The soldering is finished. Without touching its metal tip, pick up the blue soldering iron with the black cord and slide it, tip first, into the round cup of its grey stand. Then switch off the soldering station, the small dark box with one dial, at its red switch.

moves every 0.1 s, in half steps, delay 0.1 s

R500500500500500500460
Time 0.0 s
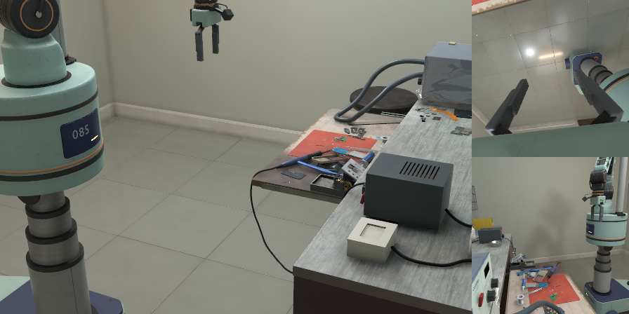C525 R473626702500600500455500411080e411496684

R504504497500498498460
R513510493500494498460
R528524486501486494500
R549542478500478492460
R565560469502470487473
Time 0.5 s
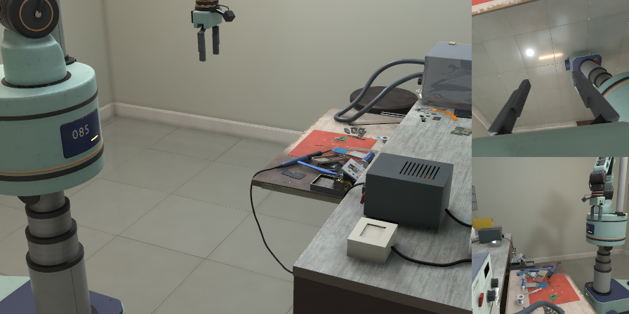C525 R475628700502600500459501409046e415498683

R580572463501462485500
R588578460501458484500
R589580458500456482500
R589580458502456481500
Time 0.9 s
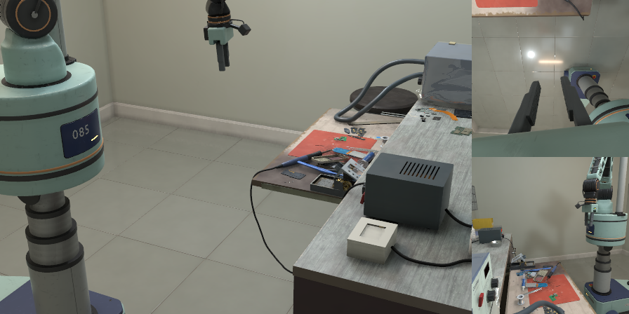C525 R488640694509600501480503402032e428507680

R589580458502456481500
R591580457502456481500
R592580459500456482500
R592580459500456482500
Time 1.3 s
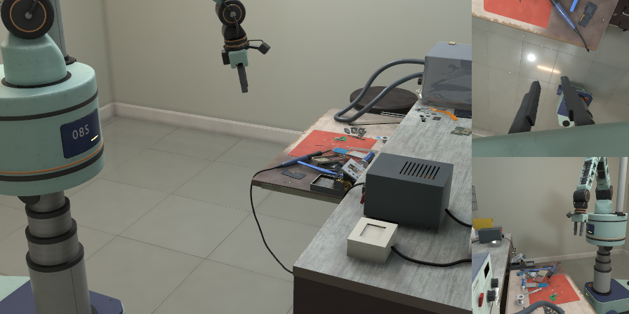C525 R503654687518598506505505400032e442518671

R590580460502456481500
R590580460502456481500
R590580460502456481500
R586574462503458483500
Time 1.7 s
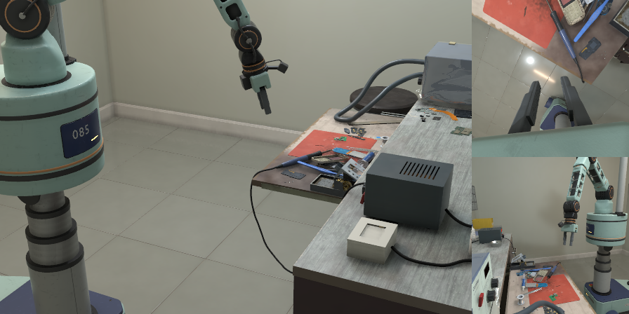C525 R518667681526596512530504405032e454532657

R581570465501462484500
R565556471501468485500
R547540478502478489500
R528524488501486494500
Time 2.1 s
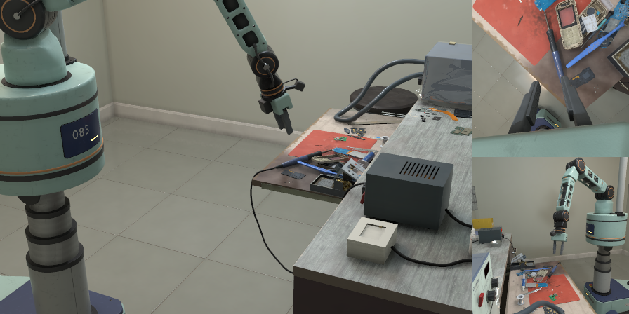C525 R530679675530593518550501413032e461546645

hold
hold
hold
hold
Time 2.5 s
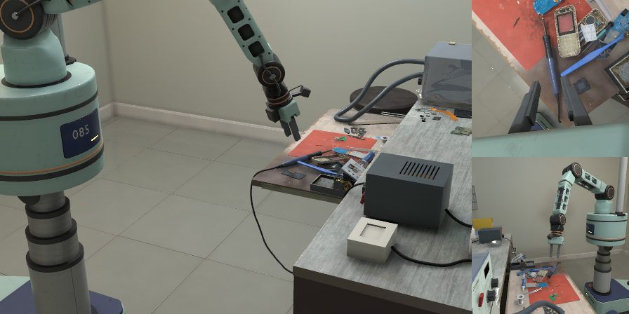C525 R533681674531593520553500415032e462548643

R505506503503500495492
R511516506506500491500
R523536512511498484500
R534550516516496478500
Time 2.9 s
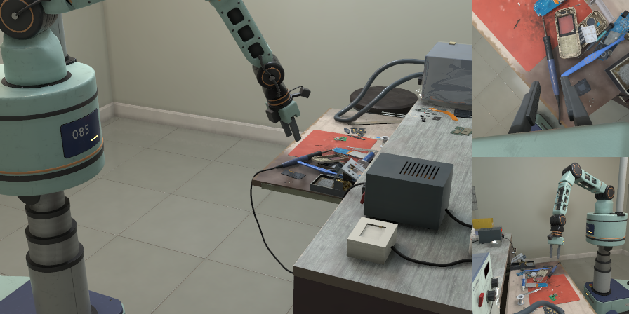C525 R534682674534591522553500415024e462551641

R536560519518496476500
R534560516516498476500
R521558512
R510556508
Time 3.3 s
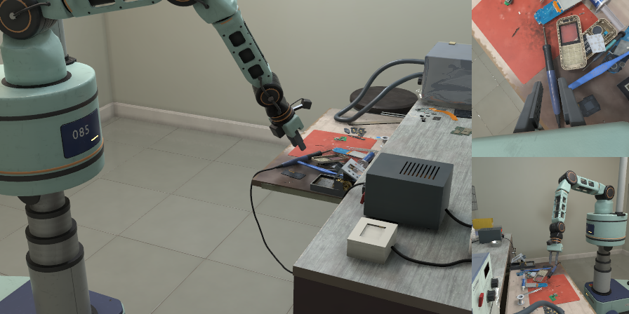C525 R540692677545584530555500417024e465566633

R503548504
R500538500502500498500
R500524500
hold
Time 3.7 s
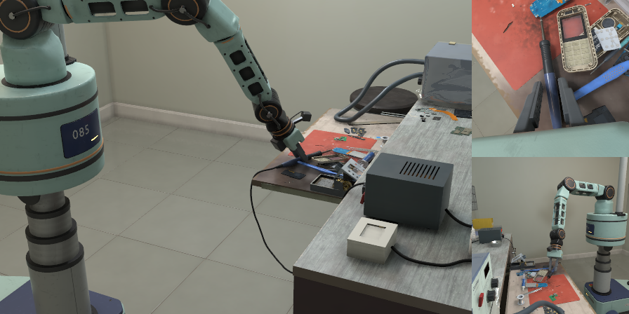C525 R541700678547583531555500416024e465573632

hold
R498500500500500500476
hold
hold
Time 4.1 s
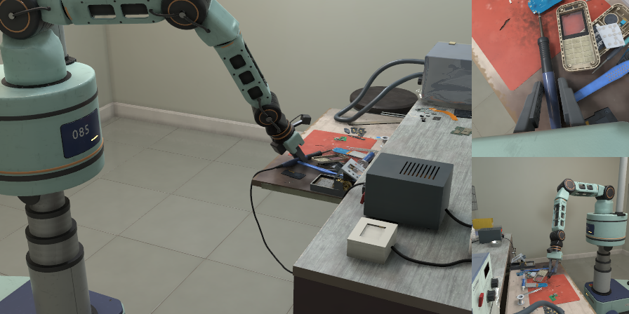C525 R541701678547583531555500416024e465573632

hold
hold
hold
hold
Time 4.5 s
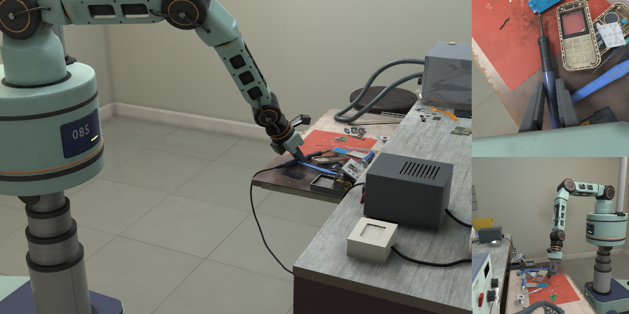C525 R540701678547583531555500416016e465573632

hold
R500486500
R500468500500504502500
R500440498499508504500
R499420494500512508500
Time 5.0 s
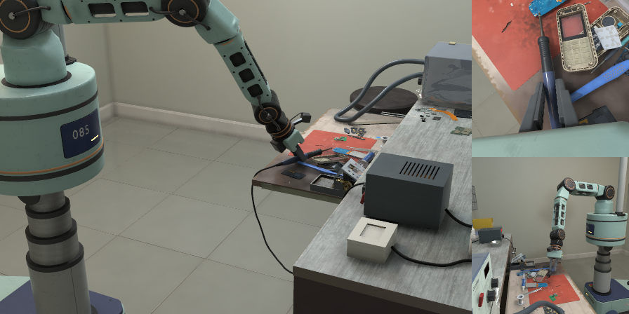C525 R540697678547583531554501416016e465569633

R497416484498520513500
R494426473499528516500
R491446463498536521500
R491460457498540523500
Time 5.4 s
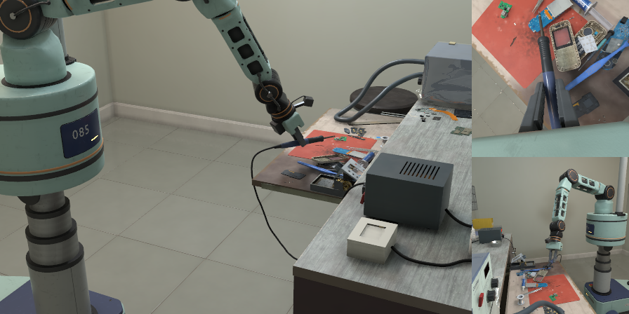C525 R540685674544587524541504409016e463555638

R489468453499542525500
R488470451499544525500
R488470449497544525500
R486470452497544525500
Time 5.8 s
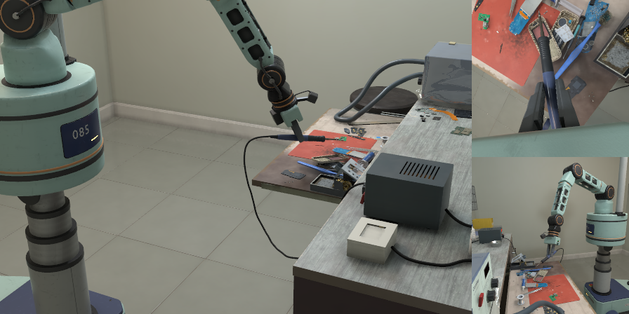C525 R538680666536592514517508402016e461548646

R486470452497542525500
R486470452499544525500
R486470452499544525500
R485470454499544525500
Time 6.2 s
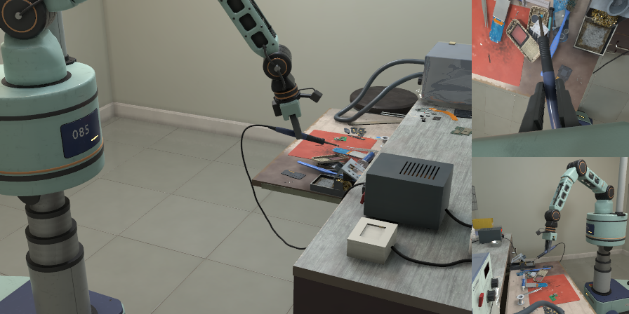C525 R536675658525597506491508401016e460544653

R485470454497542525500
R485468456497542525500
R485470458498540523500
R486472462498538521500
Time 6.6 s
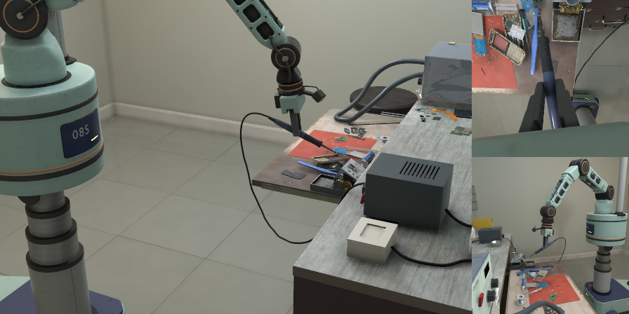C525 R533670651511599500466504406016e460543656

R488478470499530516500
R492484479498520513500
R496492489499510506500
R497496495
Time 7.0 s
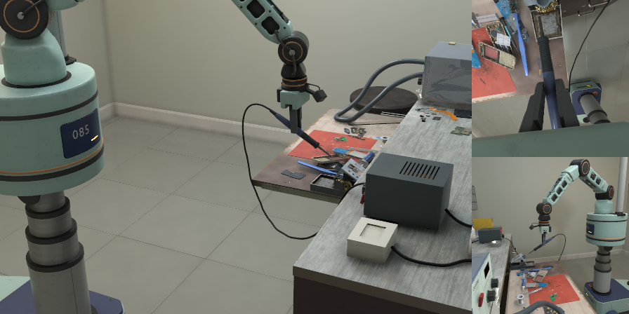C525 R532667647503600499453500412016e460544657

hold
hold
hold
R509506494500502500500
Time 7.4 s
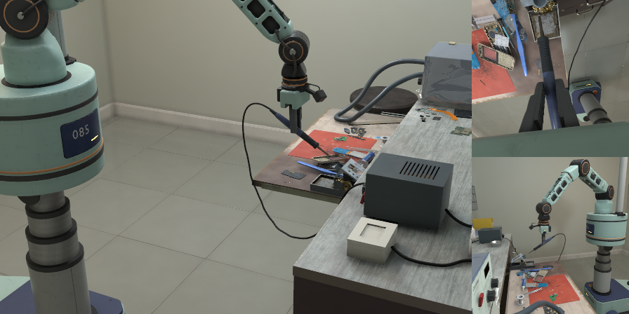C525 R531667646503600498453500412016e460544657

R518514488
R535526479
R544532475
R544532475
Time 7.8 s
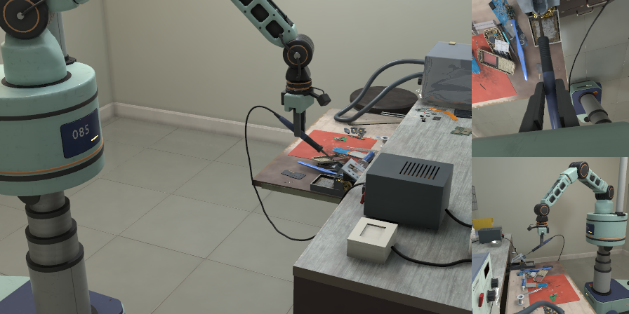C525 R536671644503600498452500412016e462550655

R538528478
R531522482
R527518484
R527516484500502498500
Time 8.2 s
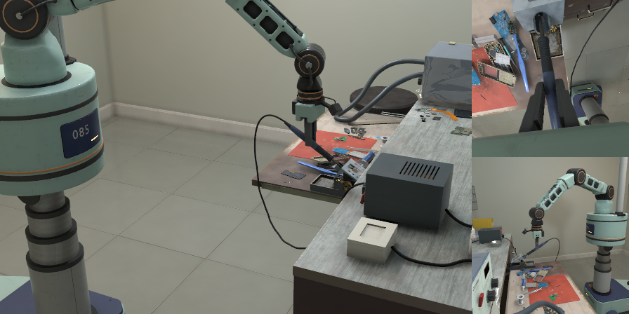C525 R542675640503600498452500412016e465559652

R526516487
R522516489499500496500
R518516490496500493500
R515514493496500493500
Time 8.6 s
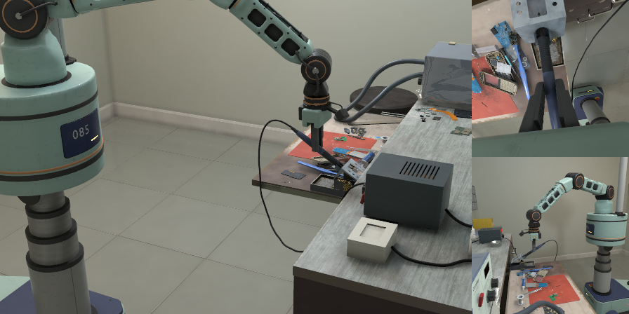C525 R546678638505600498452500412016e466564651

R513512493496500493500
hold
hold
hold
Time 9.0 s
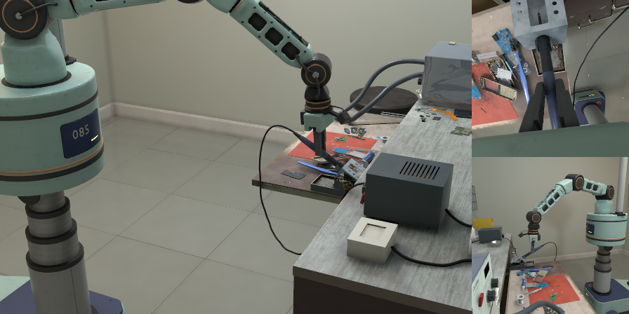C525 R547680637508600496452500412016e466566651

R500500500
hold
hold
R500498500500500500516
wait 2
R498500500
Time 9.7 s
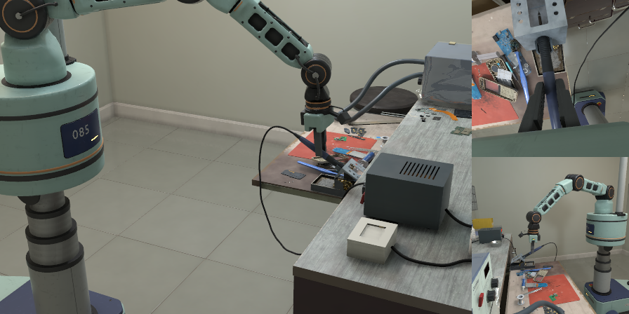C525 R547680637508600496452500412031e466566651

hold
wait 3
R498488500
R498472500
R496446499
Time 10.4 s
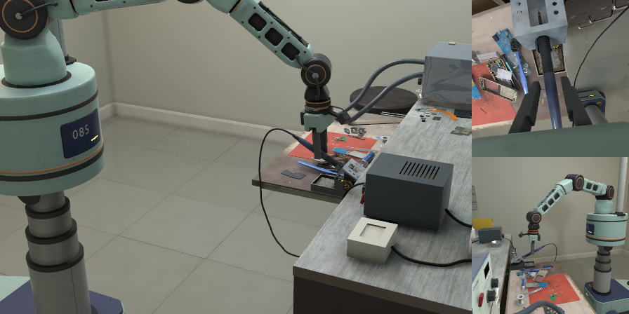C525 R547679637508600496452500412032e466564651

R495426493500500498468
R494426473497500495500
R495436446494498491500
R496454411491498487500
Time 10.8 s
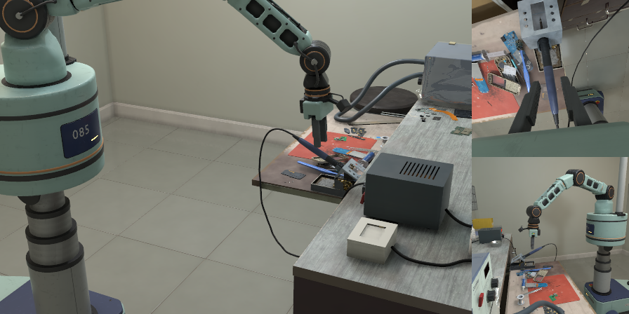C525 R547668635510599495452501412032e464554650

R501466385491498484500
R502472367490498480500
R501476363490498480500
R501476361489496478500
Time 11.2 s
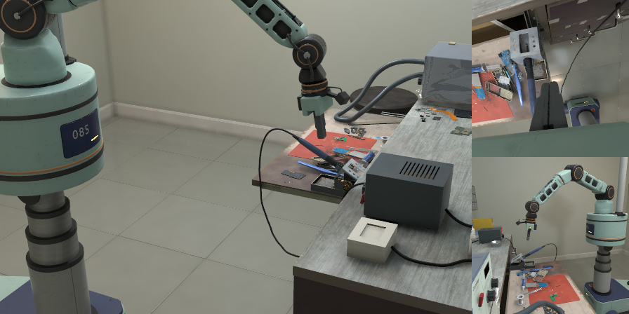C525 R547663617519598490453500412000e461548641

R501476363490498480500
R503474361489498478500
R503474363489498478500
R501474363487496478500
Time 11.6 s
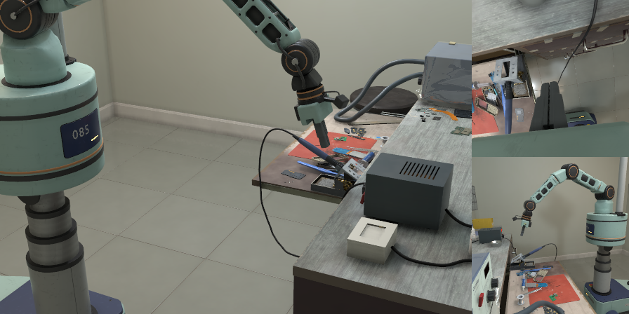C525 R547659594531594485454501411000e458544629

R501476361488496480500
R501474361488498480500
R501474363490498480500
R501474371490498480500
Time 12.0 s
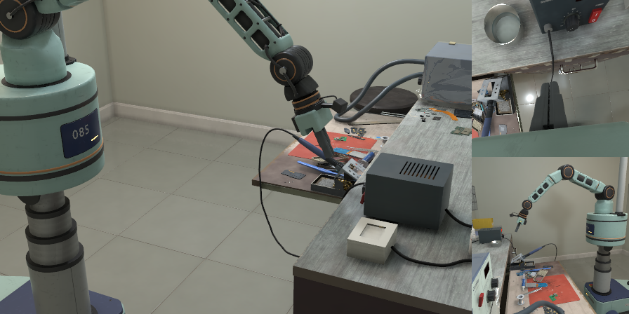C525 R547655571542589479456500410000e454544615

R501476384490498482500
R501482412493498485500
R498488441496498489500
R500492467
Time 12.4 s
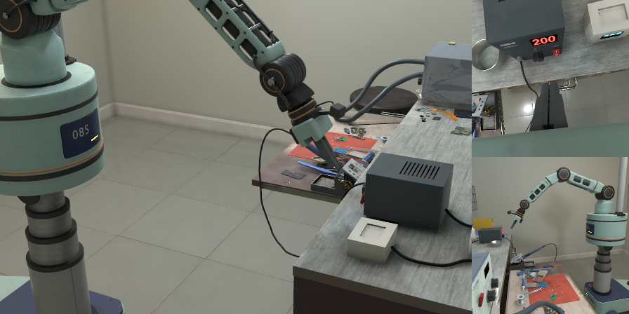C525 R547652553550583476457500410000e449546603

hold
hold
hold
hold
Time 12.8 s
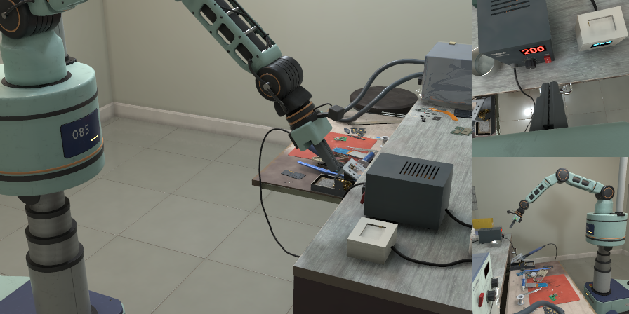C525 R547651550552582476457500410000e448546602

R506510499
R514524497
R525552491500502500500
R536574487500504500500
R542582483
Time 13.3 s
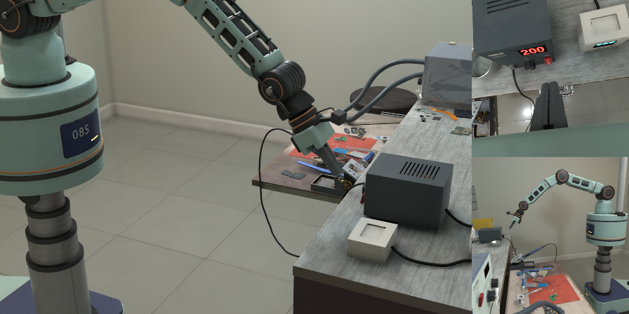C525 R549656549552582475457500410000e451555601

R542572485
R538546484
R532522487
R524506489
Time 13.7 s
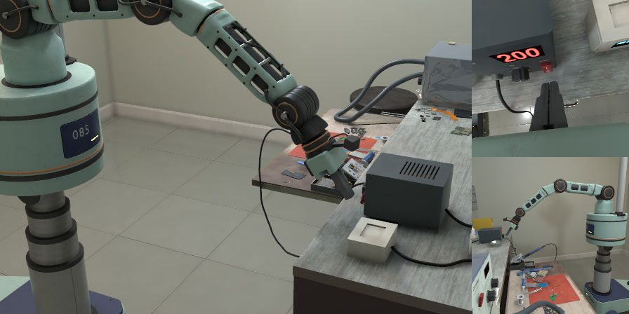C525 R556667546551582475456500410000e454571601

R517500493
R509498494
hold
hold
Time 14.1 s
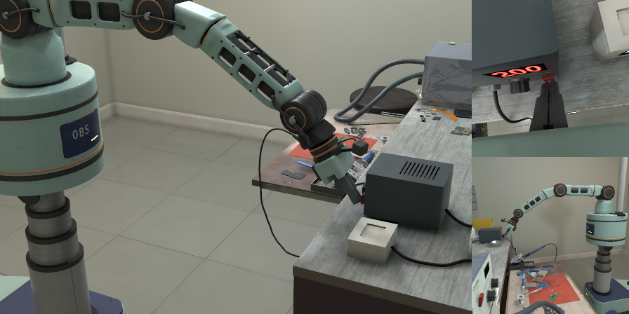C525 R559668545551582475456500410000e455575601

hold
hold
R491496504
R480490510500502500540
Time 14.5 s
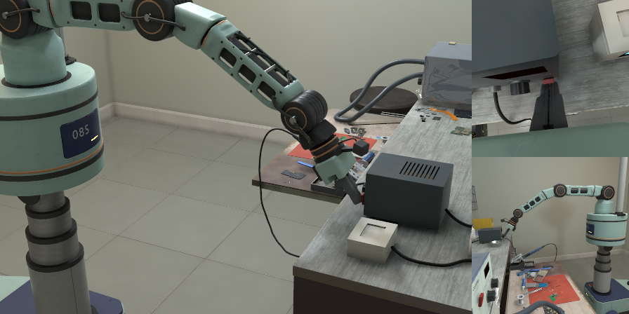C525 R559668545552582475456500410000e455574601

R457478521500502500540
R439462531500500500540
R427446535500500500540
R426438535500500502540
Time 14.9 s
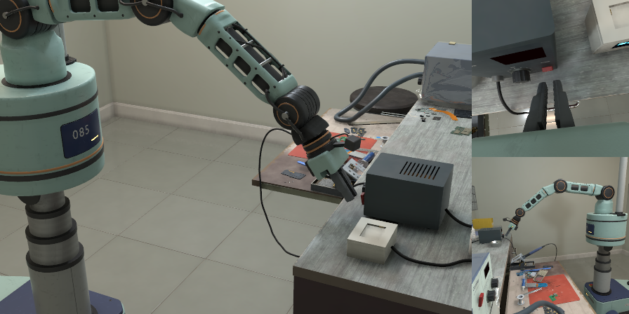C525 R552664548552582474455500411034e452558602

R441448530500500502540
R459462520
R478480511
hold
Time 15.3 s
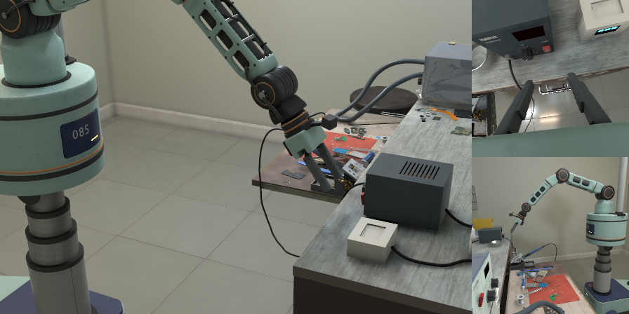C525 R543656553551582474455500411079e448545603

hold
hold
hold
hold
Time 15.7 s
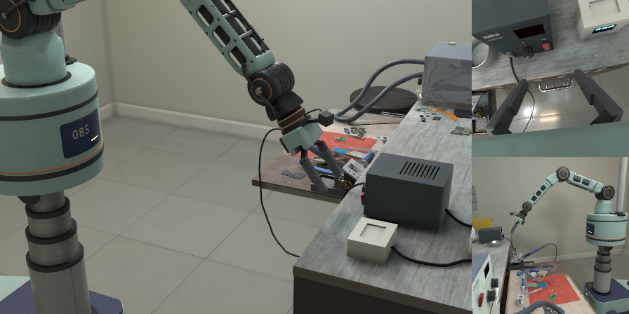C525 R542655553551582474455500411080e448544603

hold
hold
hold
hold
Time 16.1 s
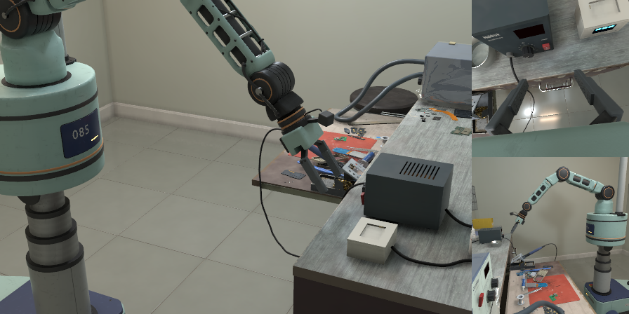C525 R542655553551582474455500411080e448544603

hold
hold
hold
hold
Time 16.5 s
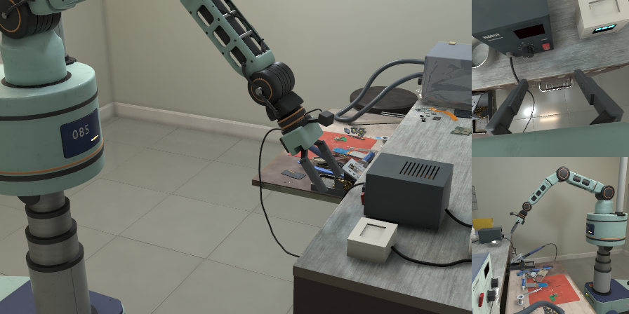C525 R542655553551582474455500411080e448544603

done
